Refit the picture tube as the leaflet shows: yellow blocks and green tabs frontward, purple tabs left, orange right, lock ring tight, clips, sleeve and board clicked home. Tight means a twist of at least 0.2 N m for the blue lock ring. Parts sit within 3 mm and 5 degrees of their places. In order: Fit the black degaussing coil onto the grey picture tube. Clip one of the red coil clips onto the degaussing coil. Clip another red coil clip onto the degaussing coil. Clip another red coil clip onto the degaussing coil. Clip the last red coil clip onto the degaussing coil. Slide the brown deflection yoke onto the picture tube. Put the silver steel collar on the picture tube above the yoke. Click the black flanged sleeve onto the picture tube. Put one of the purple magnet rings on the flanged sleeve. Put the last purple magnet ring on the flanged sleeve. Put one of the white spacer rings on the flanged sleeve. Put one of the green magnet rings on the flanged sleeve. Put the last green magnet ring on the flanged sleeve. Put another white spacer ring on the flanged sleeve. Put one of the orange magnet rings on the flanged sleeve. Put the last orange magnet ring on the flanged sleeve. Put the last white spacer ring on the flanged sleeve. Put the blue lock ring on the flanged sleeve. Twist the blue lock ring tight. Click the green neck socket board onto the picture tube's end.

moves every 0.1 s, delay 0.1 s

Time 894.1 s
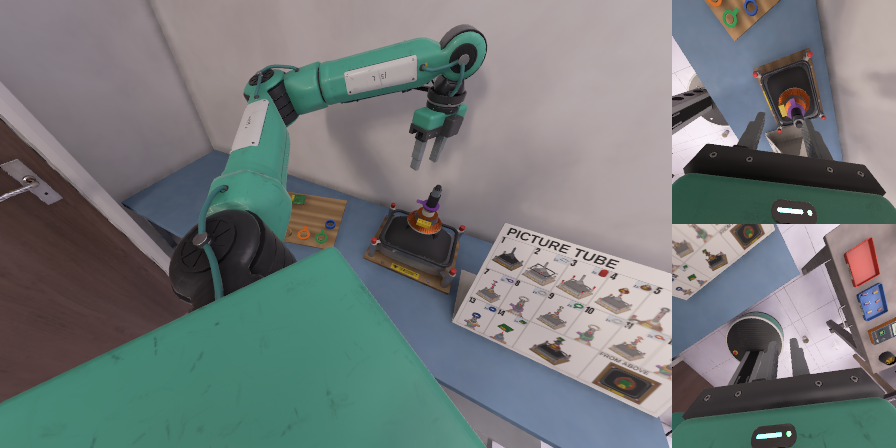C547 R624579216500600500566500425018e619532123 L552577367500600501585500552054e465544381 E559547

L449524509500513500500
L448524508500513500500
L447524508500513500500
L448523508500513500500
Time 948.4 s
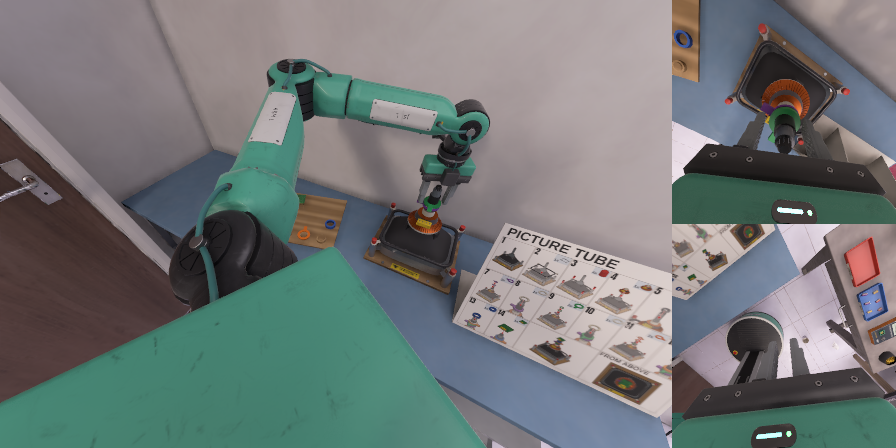C547 R624579216500600500566500425018e620533123 L567604365498600501600502491054e477539380 E559547

L499470499
L497460500
L489456503e490486497
L479462507500500500496e480489498
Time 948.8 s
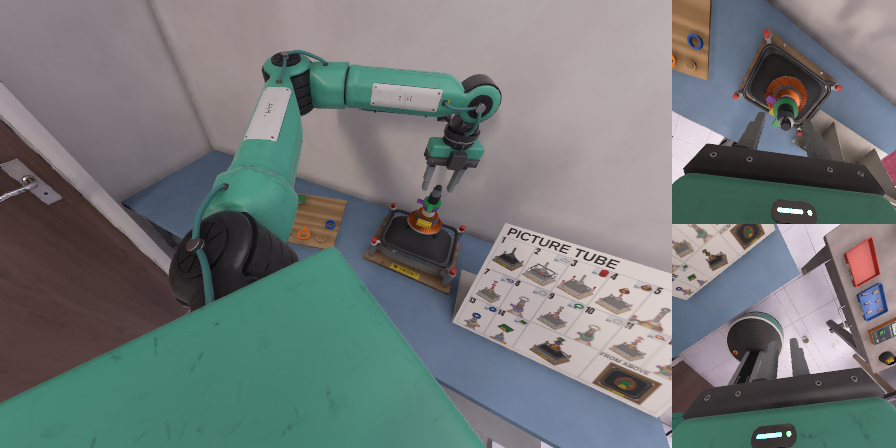C547 R624579216500600500566500425018e619533123 L566589365498600501600502491054e474534379 E559547

L465478511500499500500
L455495515
L449510517499499500500
L449516518499498500500
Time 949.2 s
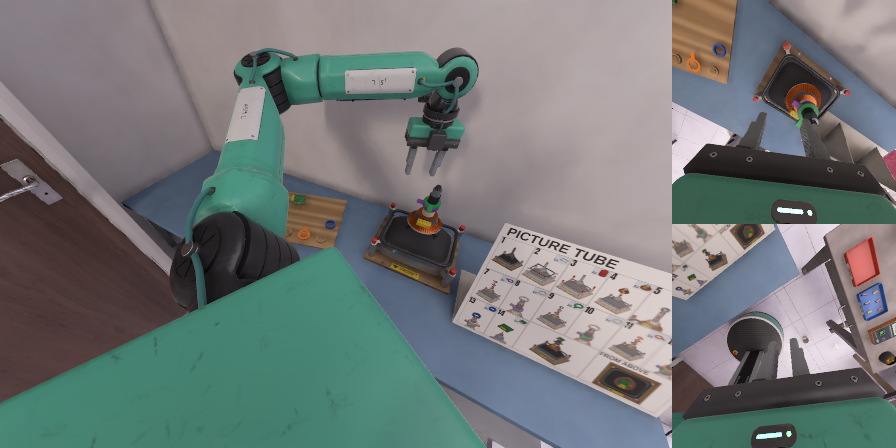C547 R624579216500600500566500425018e620533123 L552584370498600501600502492050e463536379 E559547

L449519517500498500500
L449519517
L449518516500499500500
L449518517
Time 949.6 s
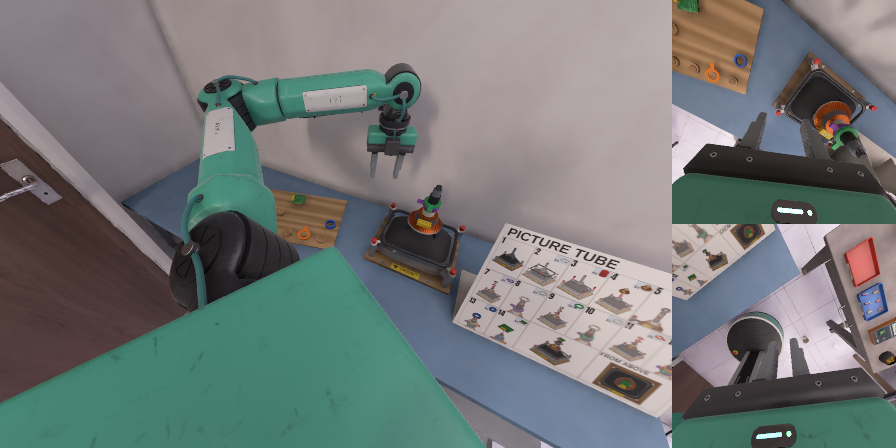C547 R625579216500600500566500425018e620533123 L531592377499600500600501494050e441547376 E559547

L450518517500499500500
L450519517501498500500
L449519516e460528475
L449518516500499500500
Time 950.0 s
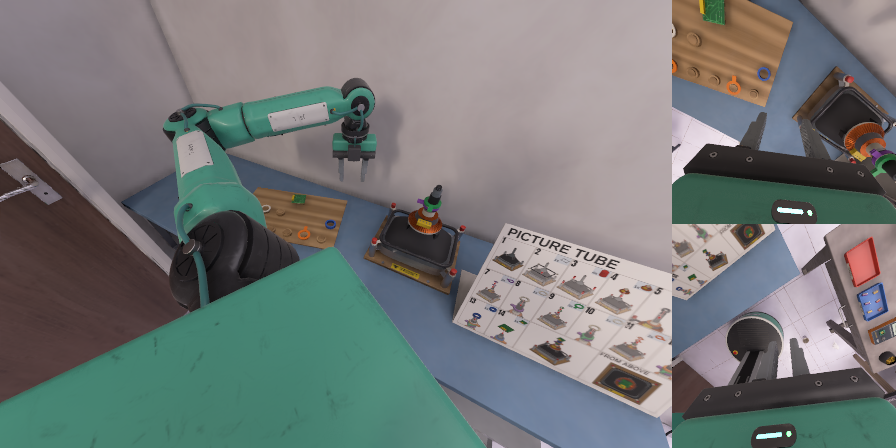C547 R625579216500600500566500425018e620533123 L510601385499600501600501497050e422558368 E559547

L450518516500499500500
L450518517500498500500
L449519517e473521472
L449518517e474520471
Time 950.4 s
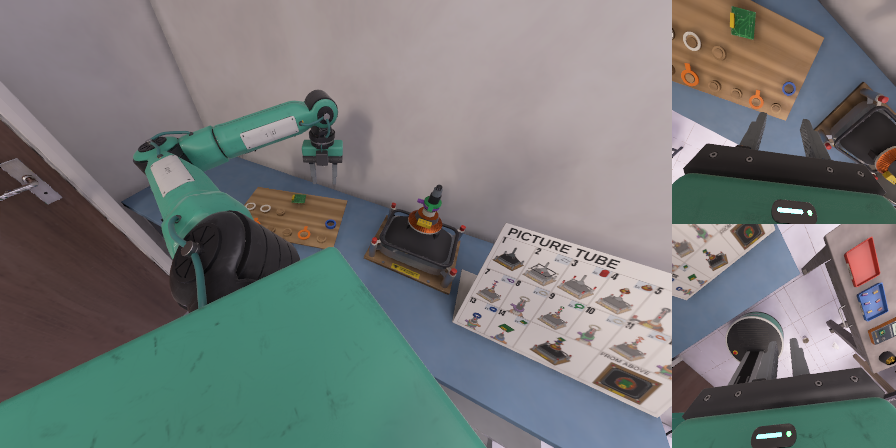C547 R625579216500600500566500425018e620533123 L489608392500600500600500499050e407569356 E559547

L450518516501499500500e478518472
L450518516500498500500
L450518516500498500500
L450518517e484510476
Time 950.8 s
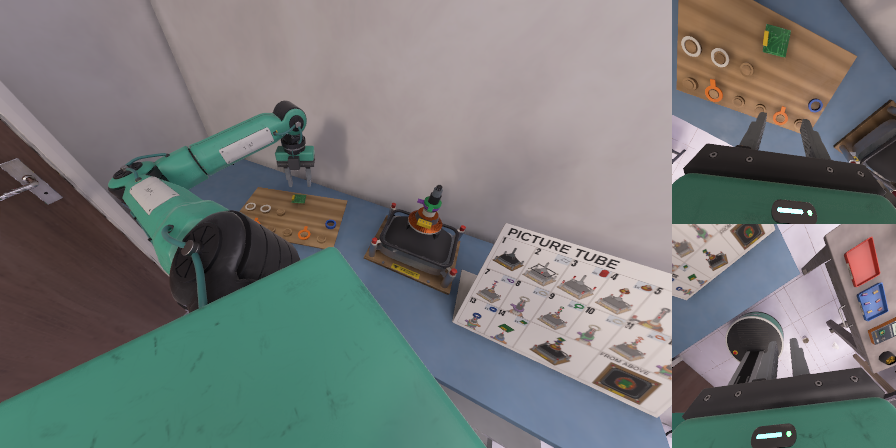C547 R625579216500600500566500425018e620533123 L467617399500600500600500500050e397576343 E559547

L450519517501499500500e487508479
L450519517501498500500e489507481
L451520516e491504484
L453522515e493505486
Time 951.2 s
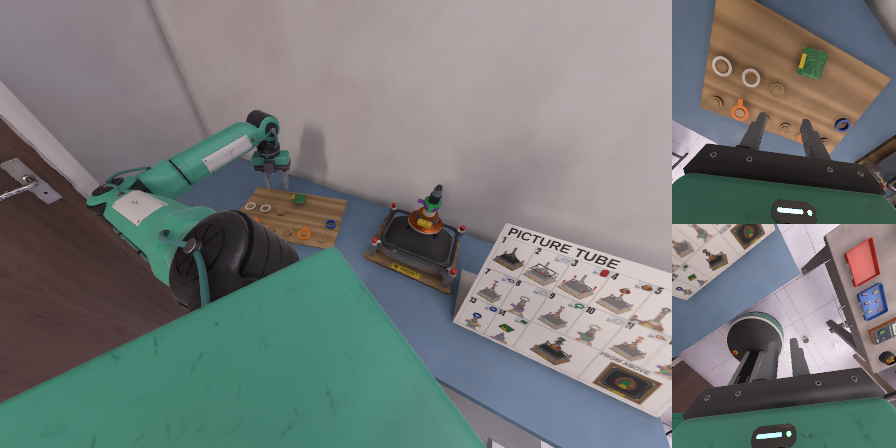C547 R625579216500600500566500425018e620533123 L446625407500600500600500502050e391580334 E559547

L458531513500499500500e495506489
L465539511500498500500e498507493
L477543508e500507496
L487542504e502507499
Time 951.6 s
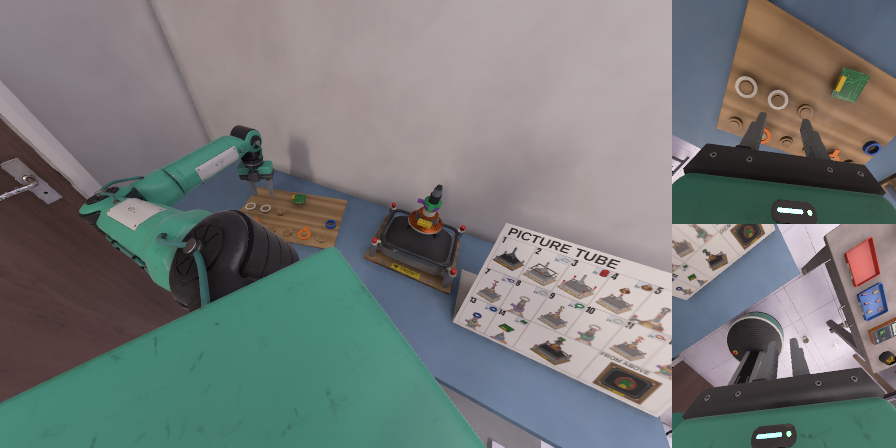C547 R625579216500600500566500425018e620533123 L430639412500600499600500504050e389582329 E559547

L495532501e502507500
L498520499
L500508499
hold
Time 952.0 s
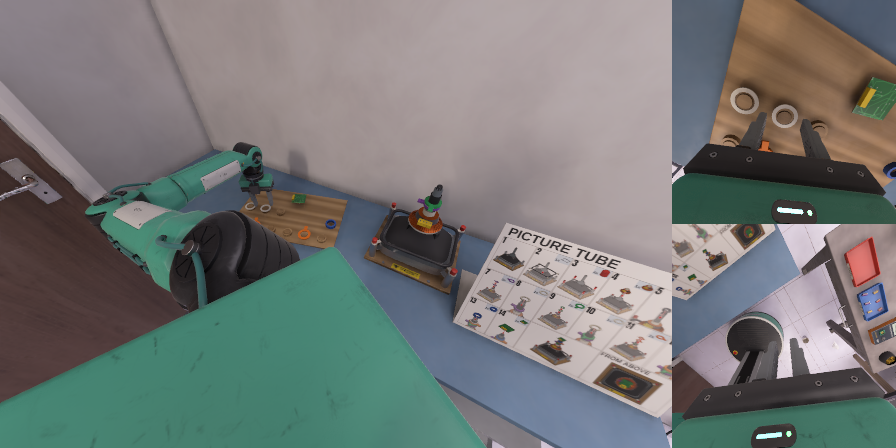C547 R625579216500600500566500425018e620532123 L428651413500600499600500504050e389585329 E559547

hold
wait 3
L501498498
hold
hold
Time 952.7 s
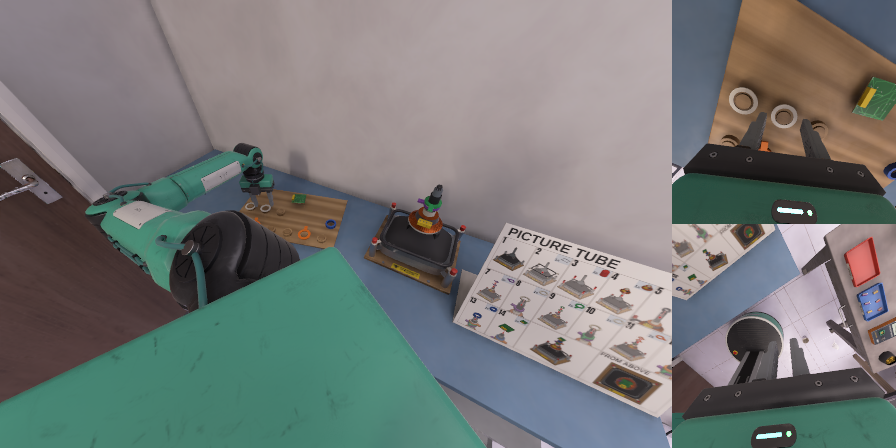C547 R625579216500600500566500425018e620532123 L428651413500600500600500504050e390585329 E559547

hold
L500502499
L500505499
L500507499
L500508499
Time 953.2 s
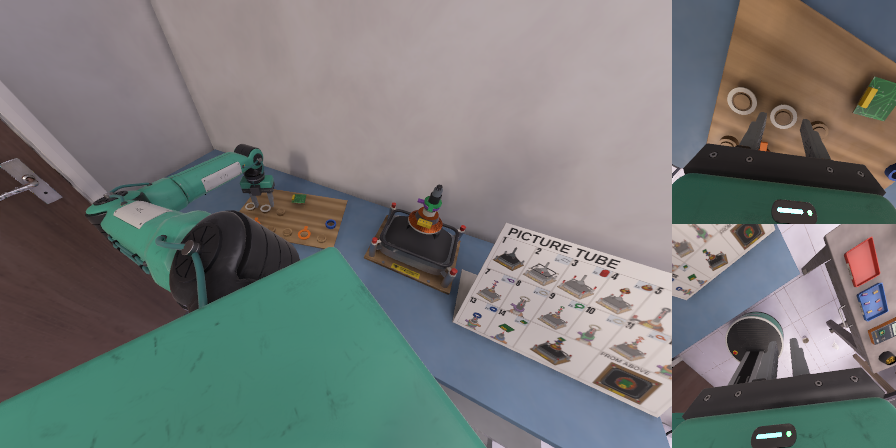C547 R625579216500600500566500425018e620532123 L428653413500600500600500504050e390585329 E559547

L500507499
L500504499
hold
hold
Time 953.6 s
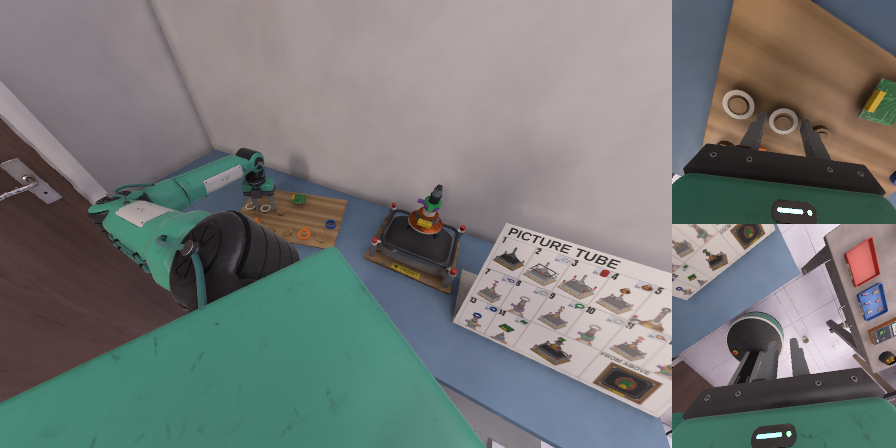C547 R625579216500600500566500425018e620532123 L429656413500600500600500504050e390585330 E559547

L500499499500500500460
L500499499500500500460
L500499499501500500460
L500498499501500500490
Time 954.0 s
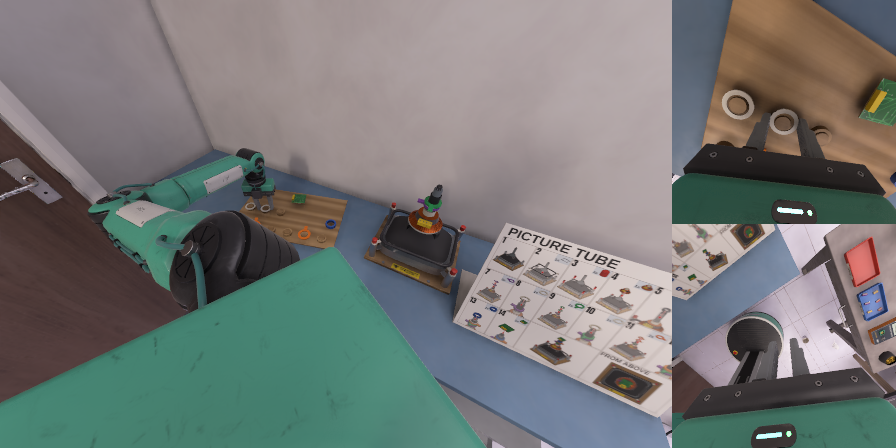C547 R625579216500600500566500425018e620532123 L429656413500600500600500504040e390585330 E559547

L499498499500500500490e501503500
L500499499500500500490
hold
hold
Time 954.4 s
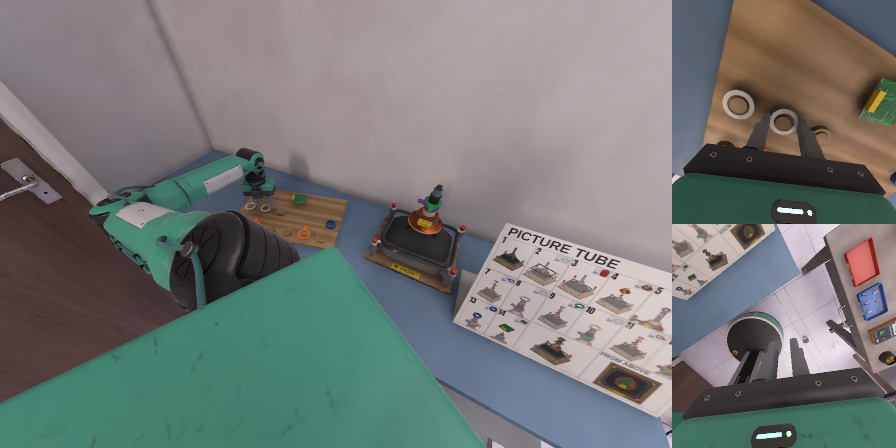C547 R625579216500600500566500425018e620532123 L429656413500600500600500504039e390586329 E559547

hold
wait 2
L500493499
L501486498
L510478495
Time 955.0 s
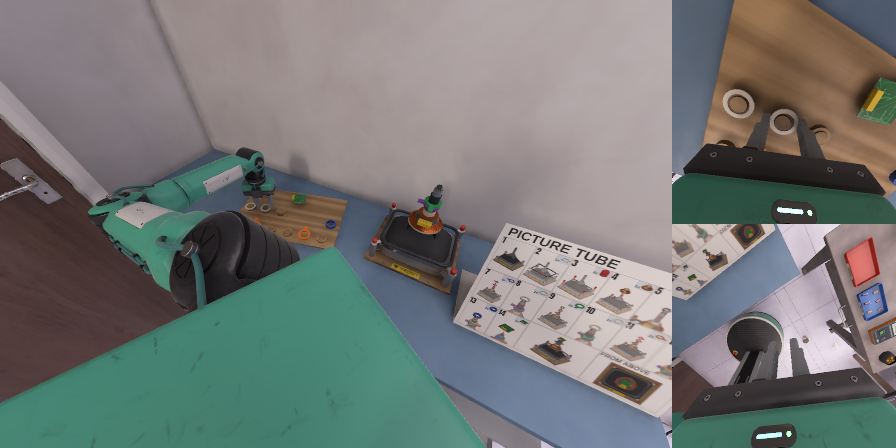C547 R625579216500600500566500425018e620532123 L429654412500600500600500504039e390586329 E559547

L521473491500499500500e500497502
L534473487e503498506
L542475484e505498509
L546475483499499500500e506494513
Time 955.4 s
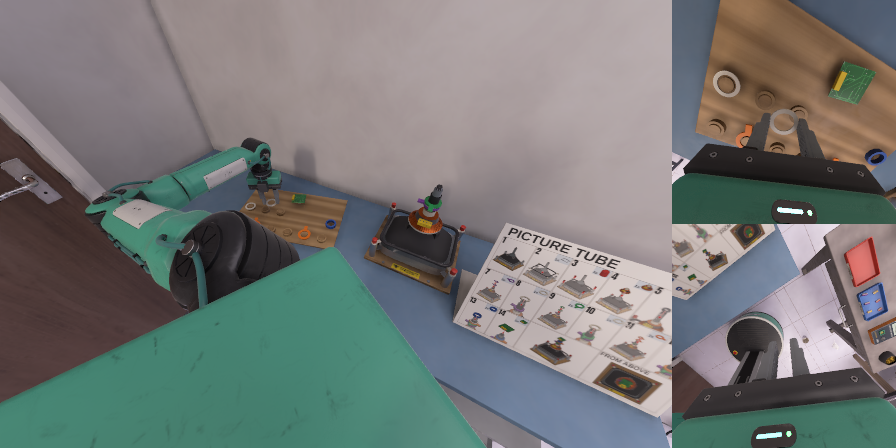C547 R625579216500600500566500425018e620533123 L439644409500600501600500505039e390584330 E559547

L547475483e508494516
L547476483500499500500e510495518
L547476482500499500500e512494520
L546476482e514493522
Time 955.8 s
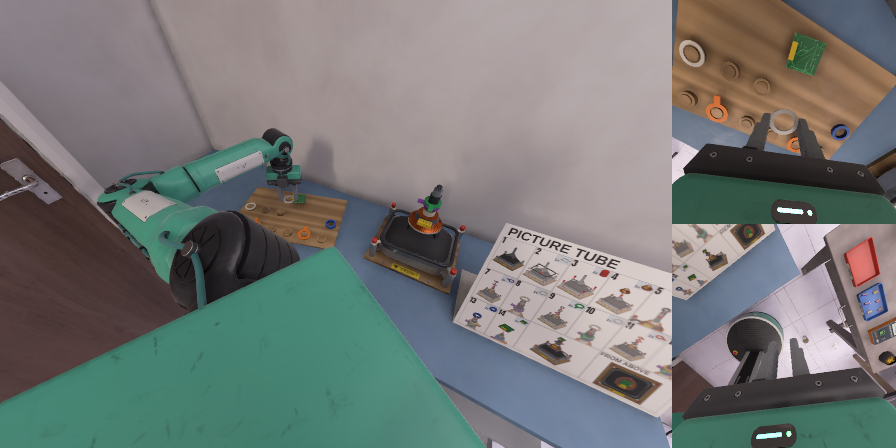C547 R625579216500600500566500425018e620532123 L459634402499600501600500506039e393582336 E559547

L547475482499499500500e516490525
L546476483e519488527
L547476483500499500500e520484528
L547475482e523482529
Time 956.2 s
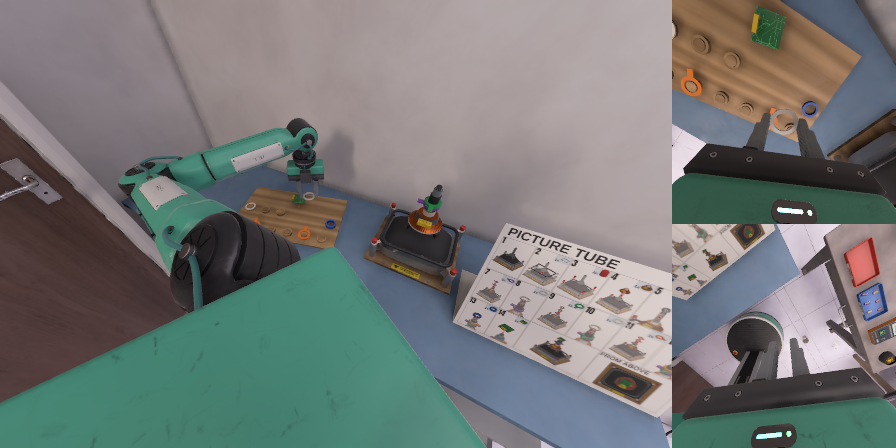C547 R625579216500600500566500425018e620533123 L479625395499600500600501508039e399578346 E559547

L546476482500499499500e526481529
L546475483500498499500e530477530
L546476483e533473530
L546475482500499500500
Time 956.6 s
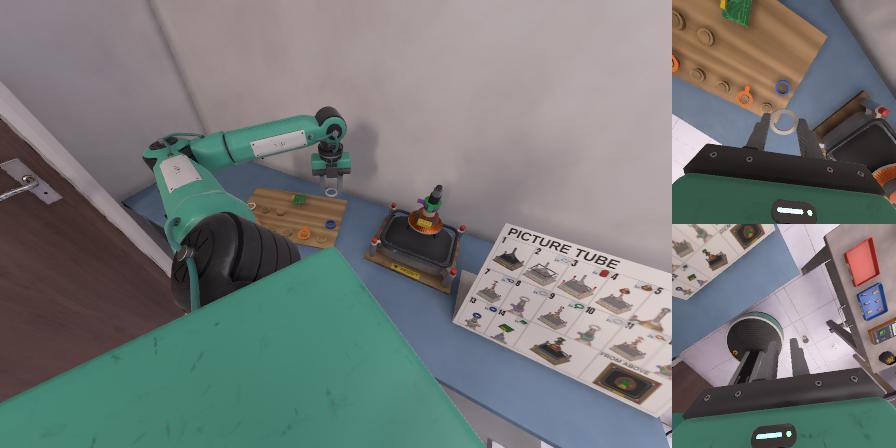C547 R625579216500600500566500425018e620533123 L499615389499600501599501510039e410570358 E559547

L547475482
L546476482500499500500
L547475482
L547475482500499499500
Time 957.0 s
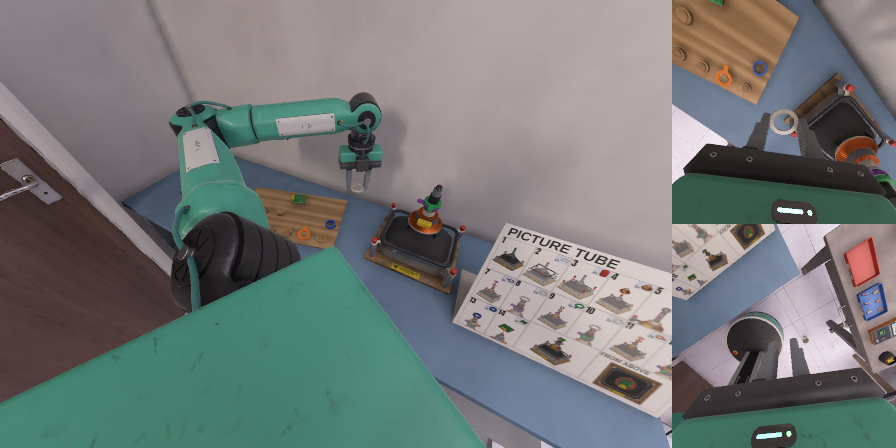C547 R625579216500600500566500425018e620532123 L521604381499600501599501511039e429553372 E559547

L546476483499499499500e546464515
L546476483e547465512
L547474483500499500500
L546476482500498500500
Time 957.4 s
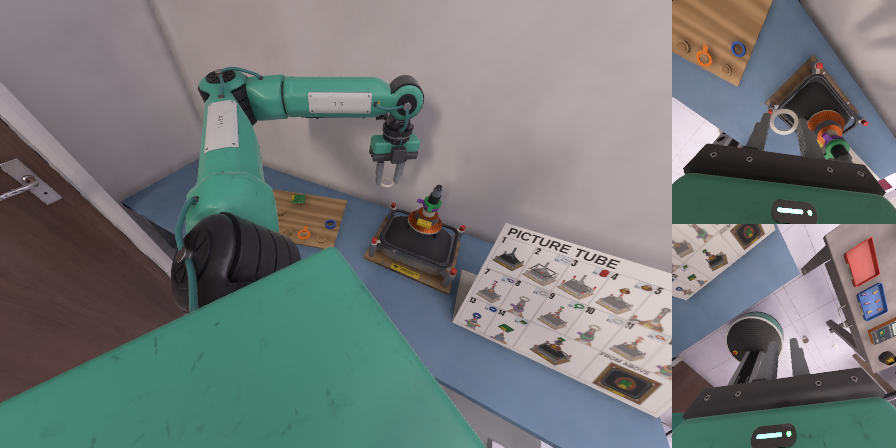C547 R625579216500600500566500425018e620533123 L539595375499600500599501513039e444543376 E559547

L546476483
L545476483
L543479483e546475497
L534489486500499499500
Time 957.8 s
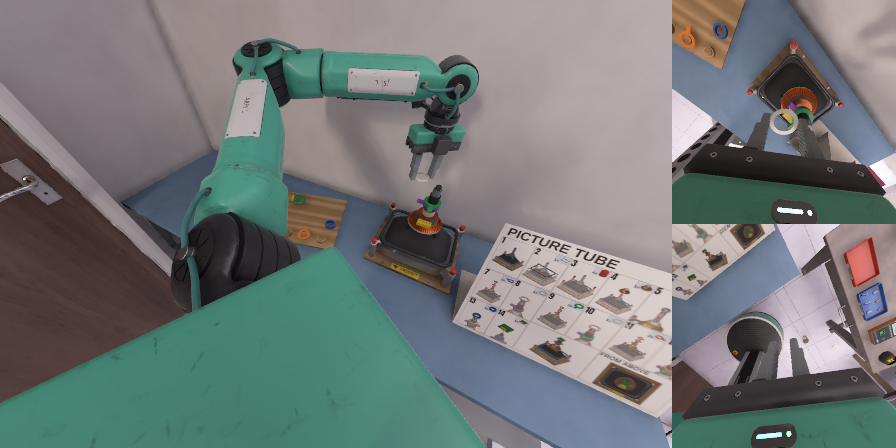C547 R624579216500600500566500425018e620533123 L560585367499600500599501514039e468529378 E559547

L525500490
L513509495
L505512498
L500508500
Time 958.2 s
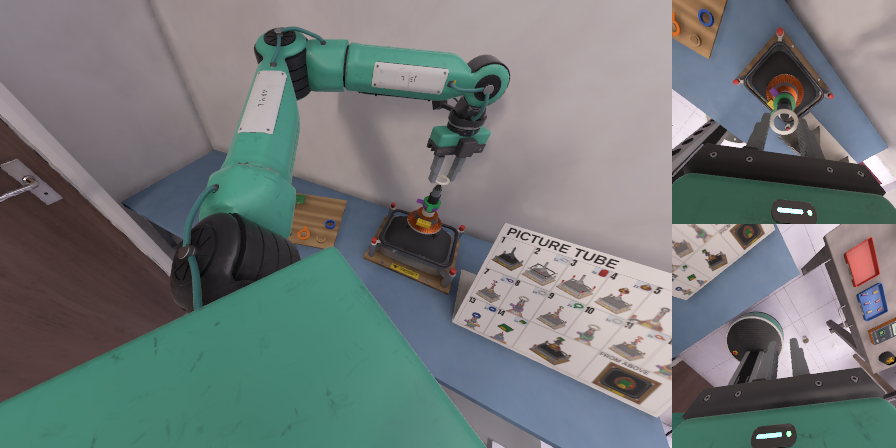C547 R624579216500600500566500425018e619533123 L568587365499600500599501515039e475527377 E559547

hold
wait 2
L499499499
hold
hold
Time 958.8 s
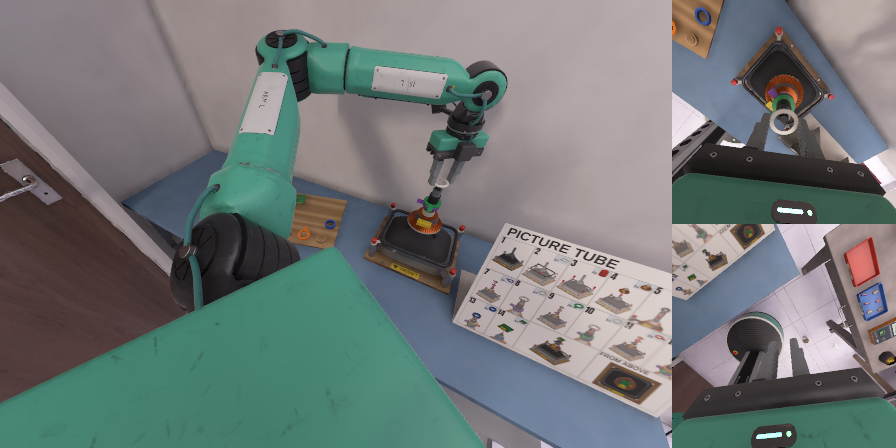C547 R624579216500600500566500425018e620533123 L568588365499600500599500515039e476528377 E559547

L498500499
hold
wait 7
L500504499501500500500
L500509499
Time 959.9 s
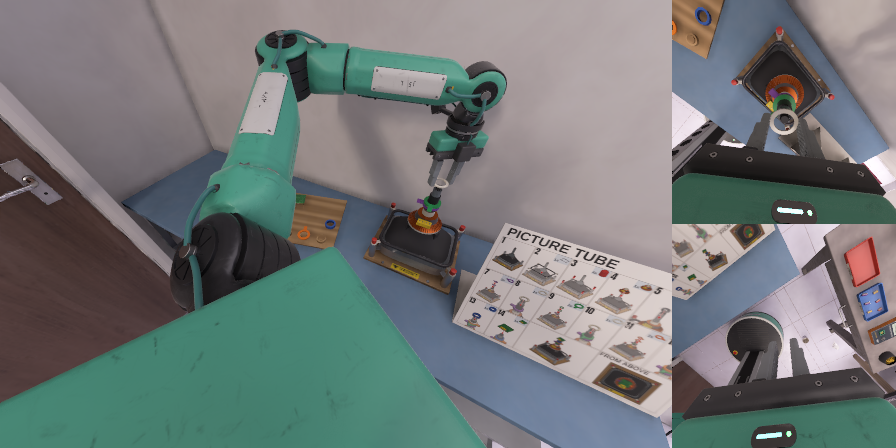C547 R624579216500600500566500425018e620533123 L568589365500600500599500515039e475528377 E559547

L499515499
L499517500500500499500
L499515500
L499511500
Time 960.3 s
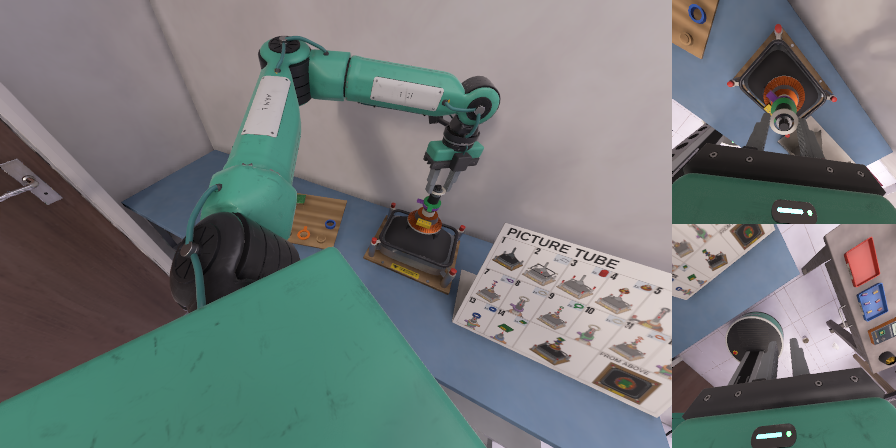C547 R624579216500600500566500425018e620533123 L568595364500600501599500515039e476530378 E559547

L499508500
L499506499
hold
hold
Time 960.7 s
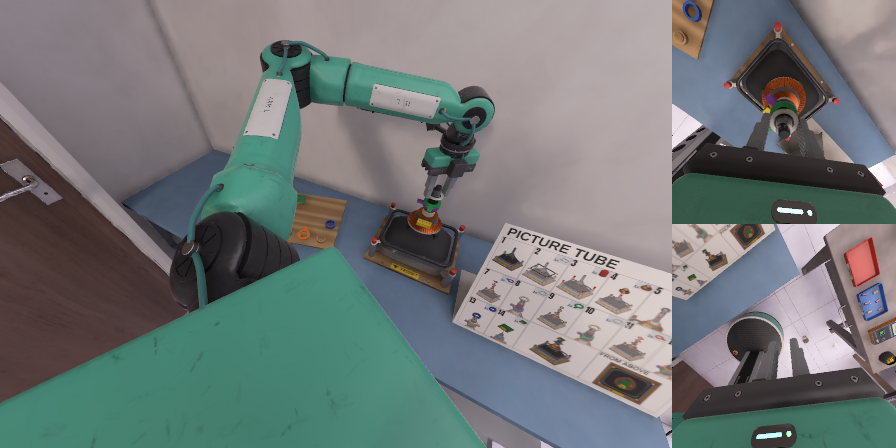C547 R624579216500600500566500425018e620533123 L568599364500600501599500515039e476531378 E559547

L499499500
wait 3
L499502499
L499506499
L499509499
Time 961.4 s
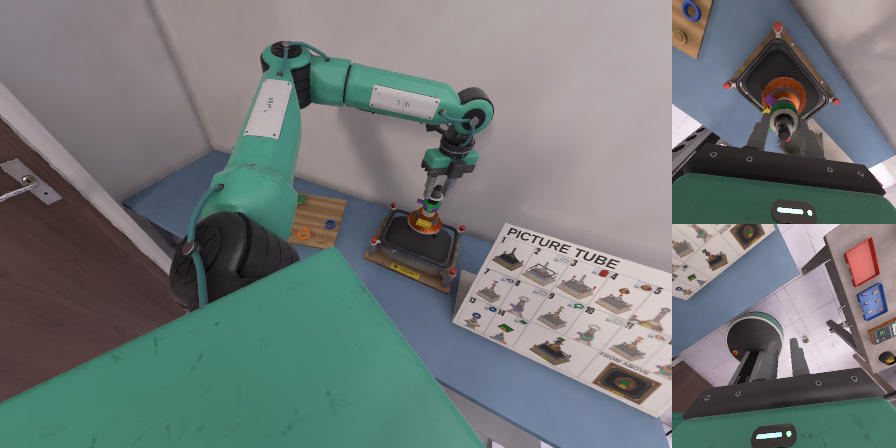C547 R624579216500600500566500425018e620533123 L568599365500600501599500515039e476532378 E559547

L499509500
L499506500
L499504500
L499502499
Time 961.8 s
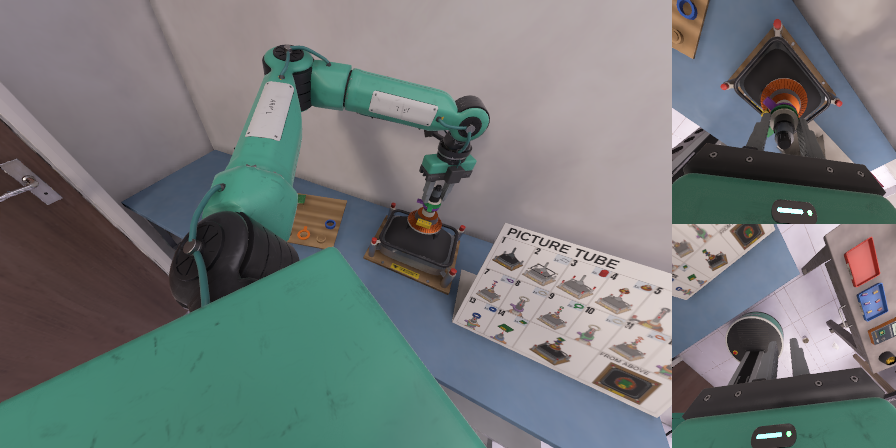C547 R624579216500600500566500425018e620533123 L568603365500600501599500515039e476533379 E559547

L499501499500500500510
hold
hold
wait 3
L499492500
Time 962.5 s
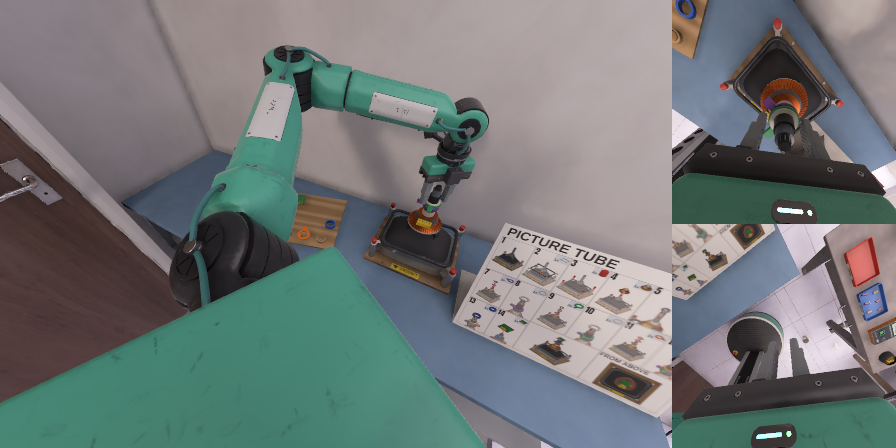C547 R624579216500600500566500425018e620533123 L568604365500600501599500515049e477533379 E559547

L499484500e501492498
L498470499e500486496
L496459499
L490459500
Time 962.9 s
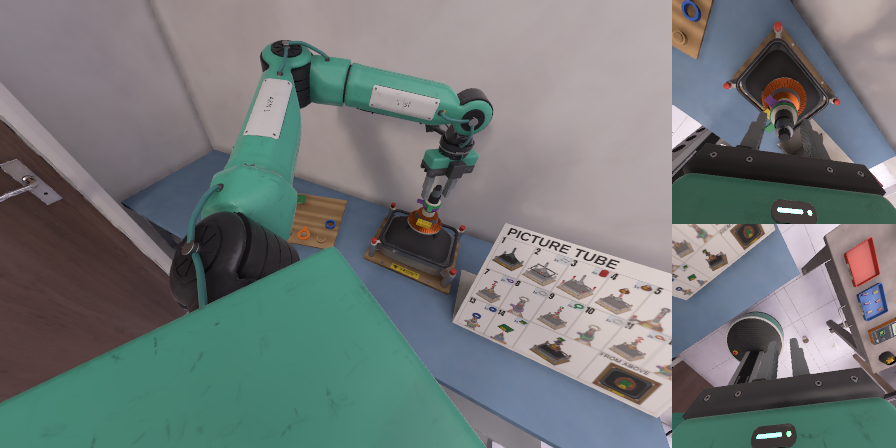C547 R624579216500600500566500425018e620533123 L567597365500600501599500515049e476530378 E559547

L481467502500499500504
L469487504500498500500
L460506505500498500500
L455522506500498500500
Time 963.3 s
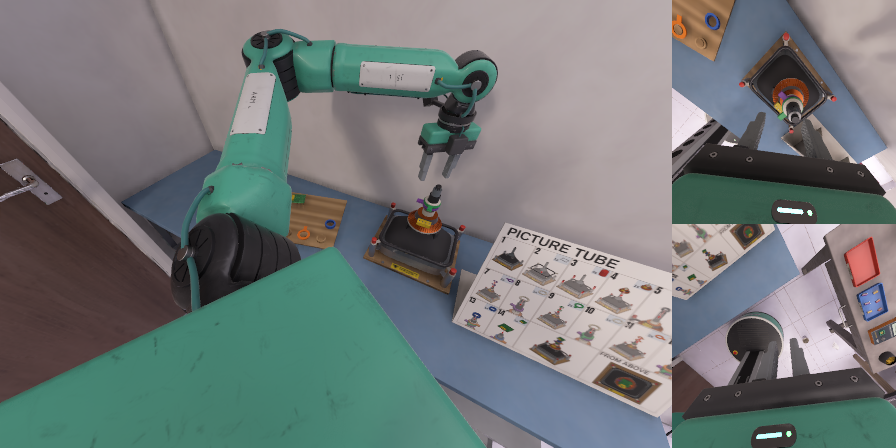C547 R624579216500600500566500425018e619532123 L558585366500600501599499517053e463531378 E559547

L454529507
L454532506500498501500
L454532506500498501500
L453532506500498500500
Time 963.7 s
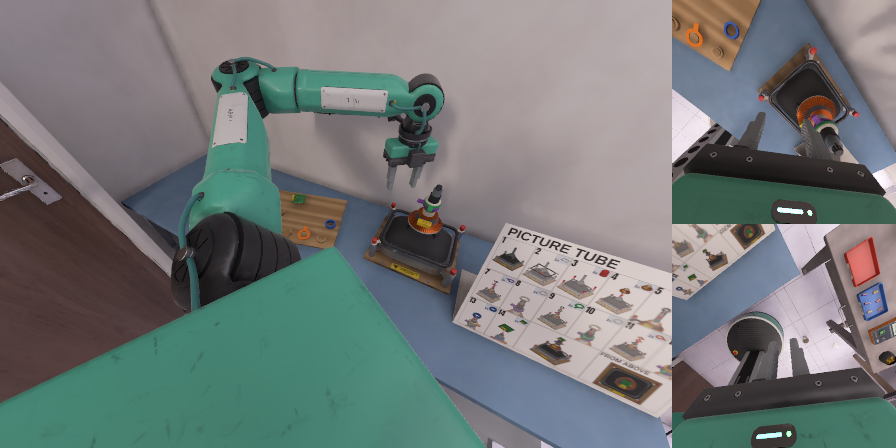C547 R624579216500600500566500425018e620532123 L542596368500600501598499519053e449540377 E559547

L454532506500498500500
L454532506
L454532506500498501500
L454532505500498500500
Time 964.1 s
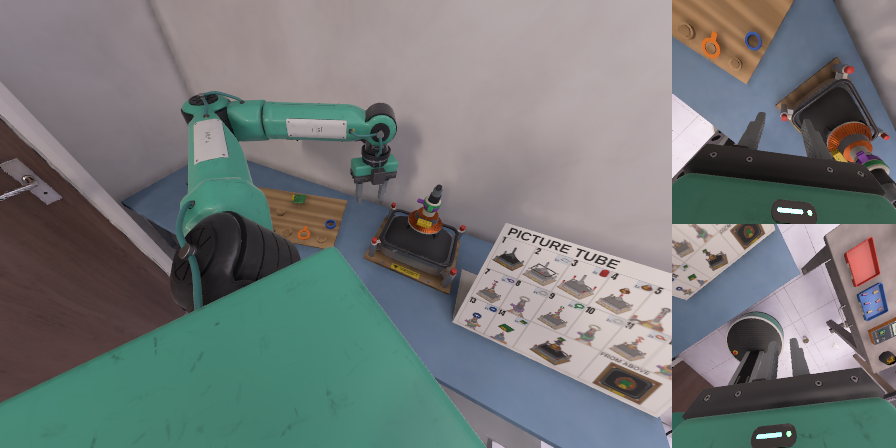C547 R625579216500600500566500425018e620532123 L523610371500600501598499521053e429554372 E559547

L453532505500498500500
L454531506500498500500
L454532506500498501500
L453532506500498501500e465520466
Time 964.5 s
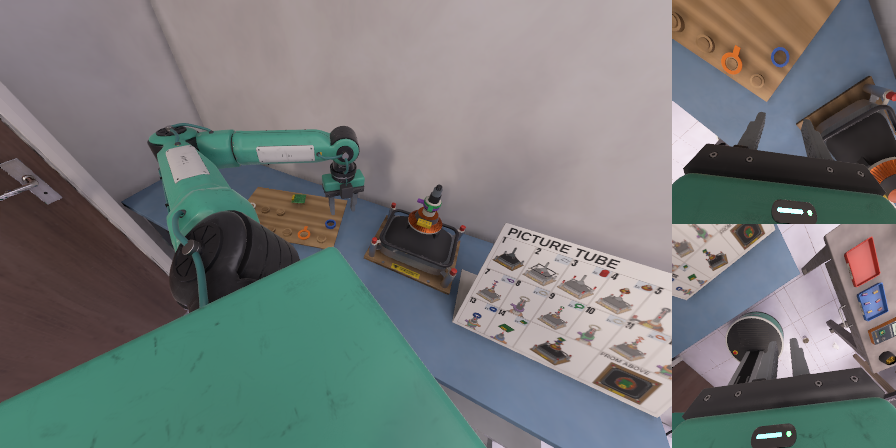C547 R625579216500600500566500425018e620533123 L503623373501600500597499524053e411566360 E559547

L454532506500498500500e467519464
L455531506500498500500e470516464
L455531505500498500500e475511466
L462530504501498500500e480508471
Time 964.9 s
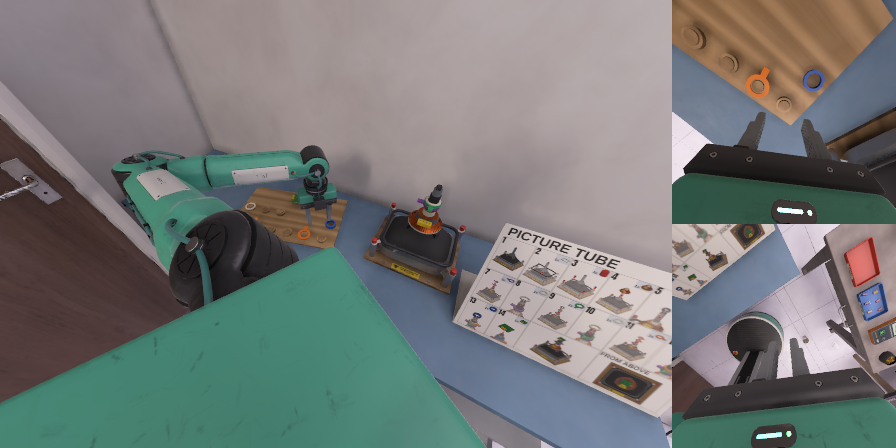C547 R625579216500600500566500425018e620533123 L484637376500600500596500527053e397574344 E559547

L470528504
L483522502
L493516501
L498508500
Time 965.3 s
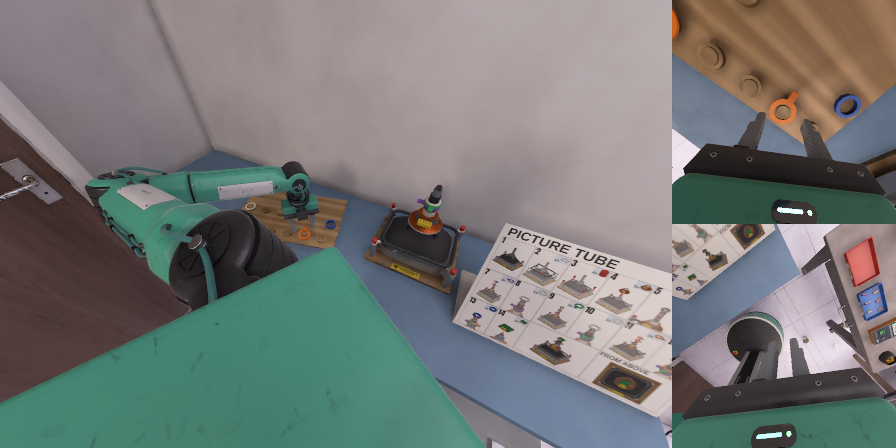C547 R625579216500600500566500425018e620533123 L471649378500600500596500529053e391576335 E559547

L499502499
hold
hold
L500502499
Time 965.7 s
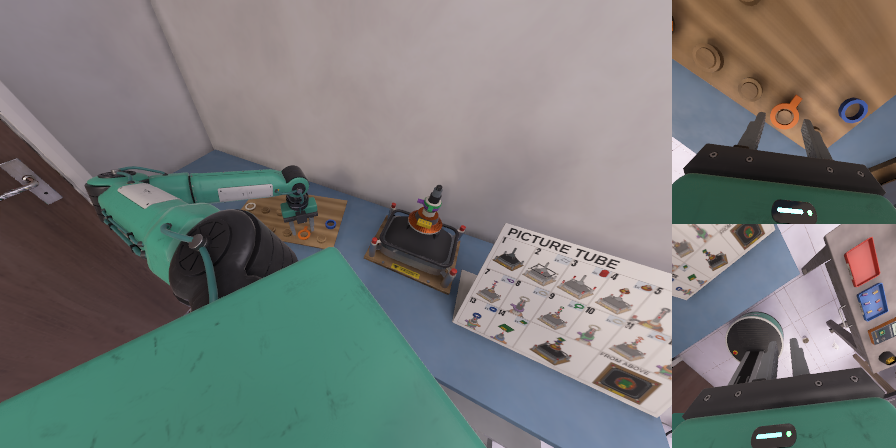C547 R625579216500600500566500425018e620533123 L471651378500600500596500529053e391576335 E559547

L500506500
L500509500e503503503
L500509499
L500506499
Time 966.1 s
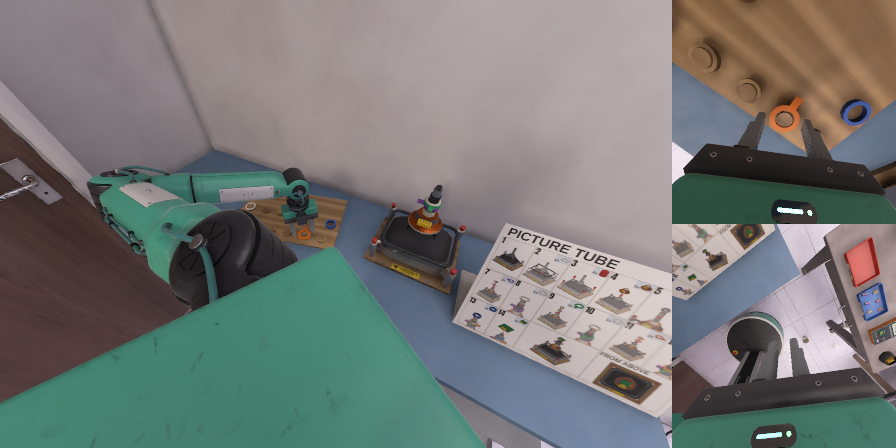C547 R625579216500600500566500425018e620533123 L471654378500600500596500529053e391576336 E559547

L500503500
L499501500
hold
hold
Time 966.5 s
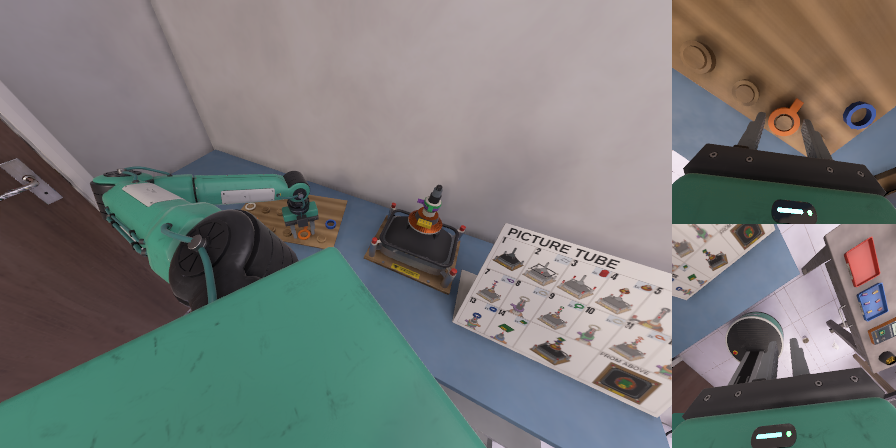C547 R625579216500600500566500425018e620533123 L471656378500600500596500529053e392576337 E559547

L500499499500500500460
L500499499500500500460
L500499499500500500460
L500499499500500500490
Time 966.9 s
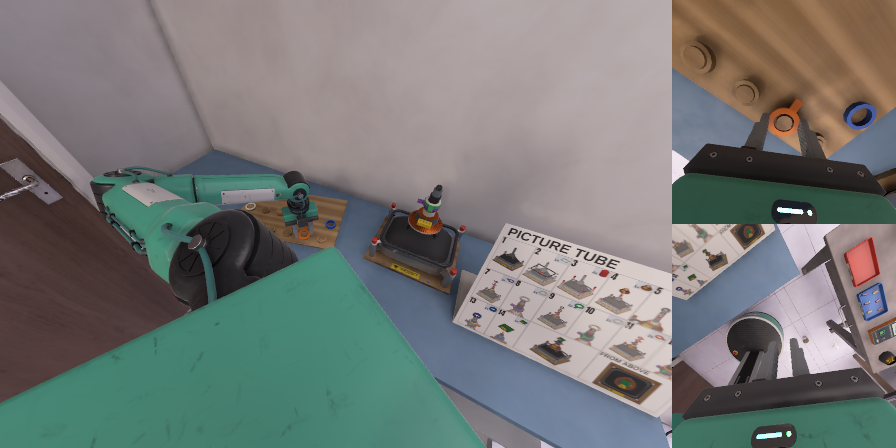C547 R625579216500600500566500425018e620533123 L471656378500600500596500529042e392576337 E559547

L500499499500500500490
L499499499500500500490
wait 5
L500493499
L502486499500501500500
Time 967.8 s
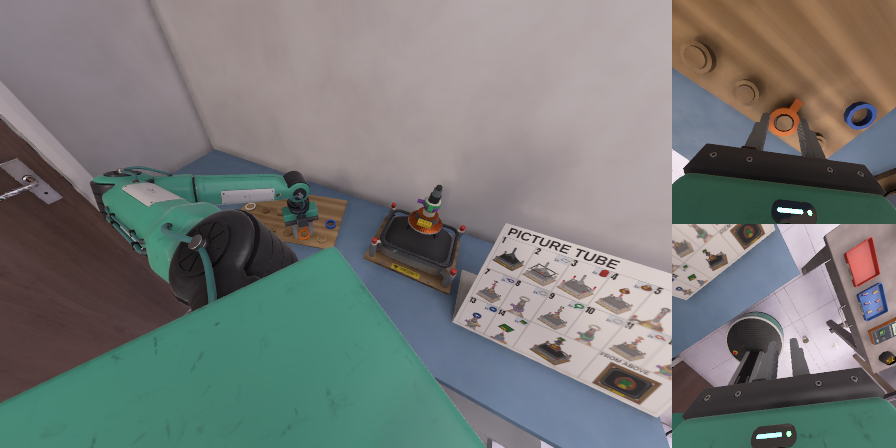C547 R625579216500600500566500425018e620533123 L471656378500600500596500529041e392576337 E559547

L508478498500505500500
L516472497500509500500e506497510
L525471495500514500500e511496517
L530473494500517500500e516493523
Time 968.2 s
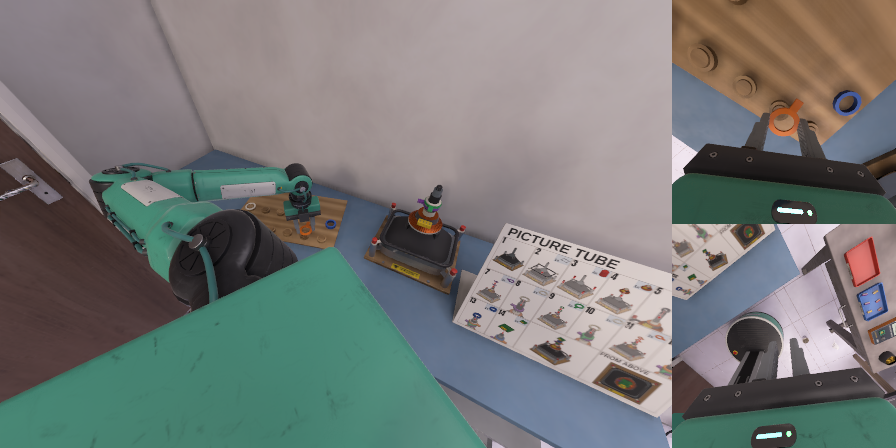C547 R625579216500600500566500425018e620533123 L475648378500600500597500522041e392575338 E559547

L532474495500519500500e520489527
L532474495500520500500e522490527
L532474494500519500500e524490527
L532474494500519500500e525488527
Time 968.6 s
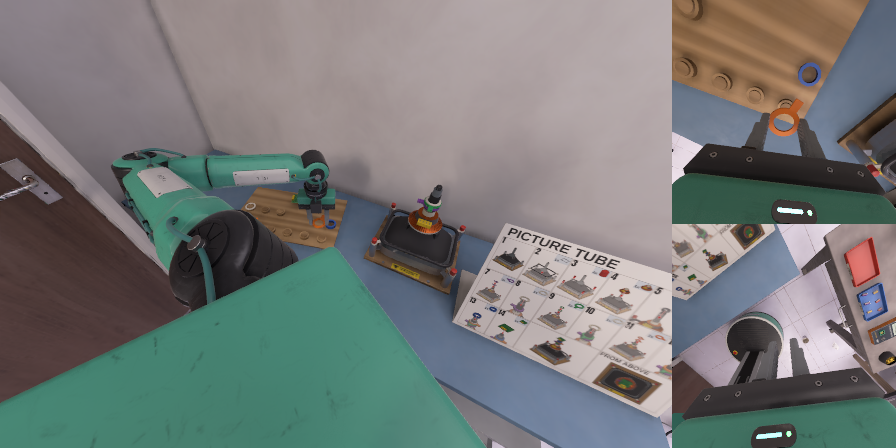C547 R625579216500600500566500425018e620533123 L488637376500600500600500496041e400572348 E559547

L532474494500519500500e526488526
L532474494500519500500
L533473494500519500500
L533474494500519500500
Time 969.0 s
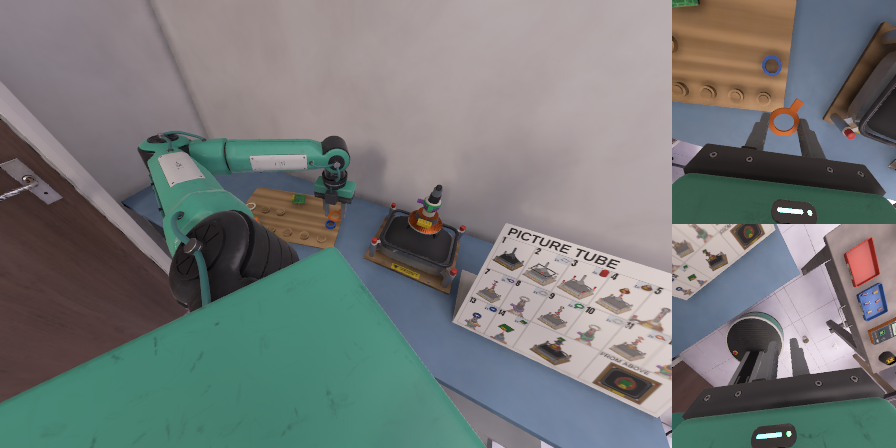C547 R625579216500600500566500425018e620532123 L501627374499600500595501469041e410566359 E559547

L532475495500518500500
L532474494500519499500
L532473494500519499500
L532474494500519500500
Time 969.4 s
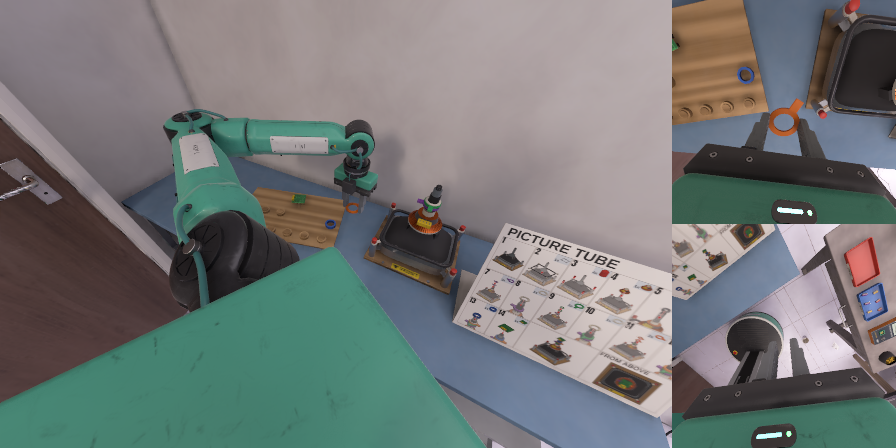C547 R625579216500600500566500425018e620533123 L515616372499600500583501444041e423559368 E559547

L533474495500519500500
L532475494500519500500
L531474494500519500500
L531474494500519500500e535476509
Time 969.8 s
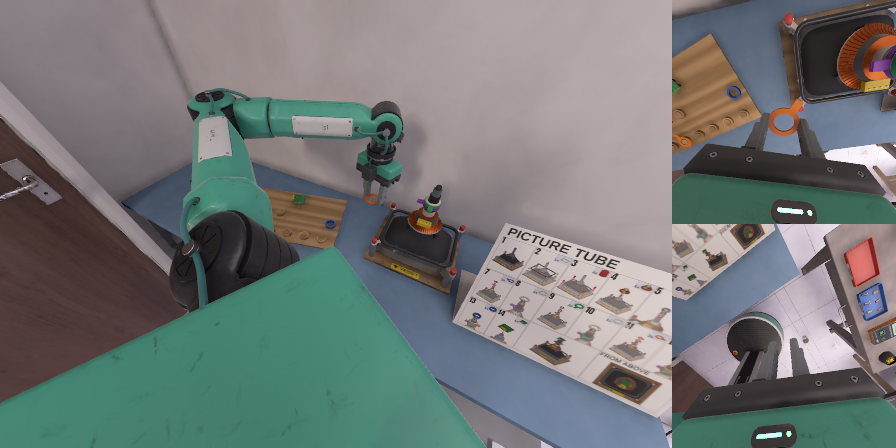C547 R625579216500600500566500425018e620532123 L529606370499600500564501423041e436550375 E559547

L532473494500519499500
L532474495500519499500
L532475494500519500500
L532474494500519500500
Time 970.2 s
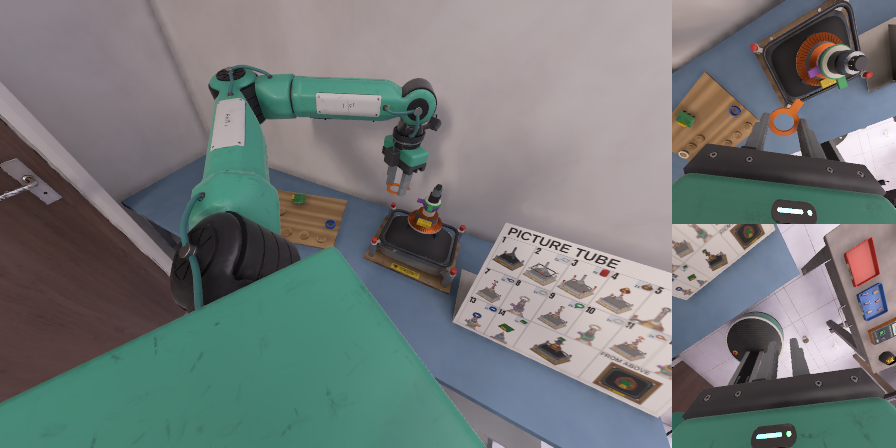C547 R625579216500600500566500425018e620532123 L543595368500600500540500408041e450541378 E559547

L532474494500519500500
L531475494500518500500
L531479495501518500500
L530486495501517499500
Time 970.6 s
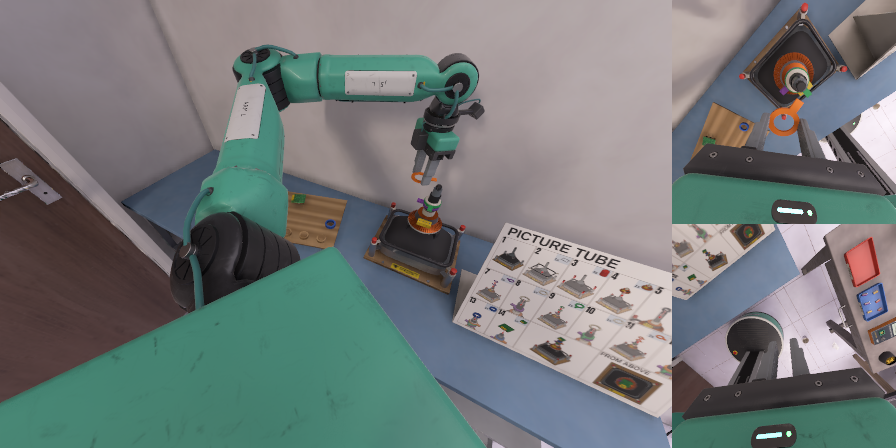C547 R624579216500600500566500425018e620532123 L556584366499600500513500401041e465533379 E559547

L524500496500514499500
L516512497500510500500e520497499
L508517498500506500500
L502514499
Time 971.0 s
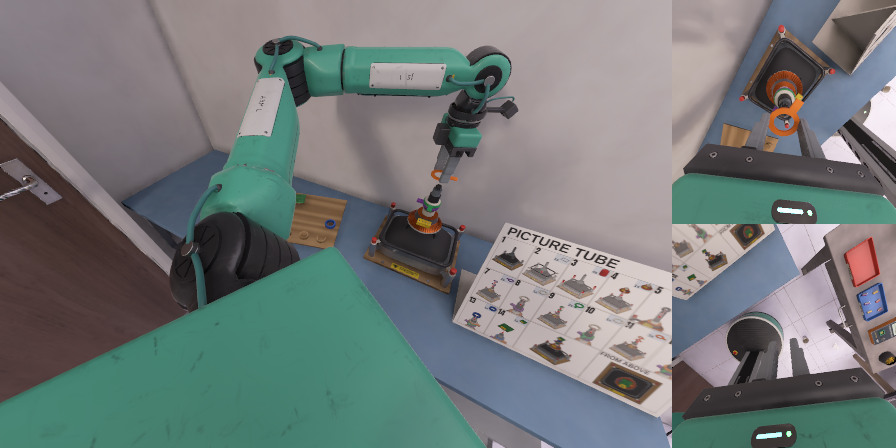C547 R624579216500600500566500425018e619532123 L567584365499600501493500400041e475530378 E559547

L499508499
hold
hold
hold
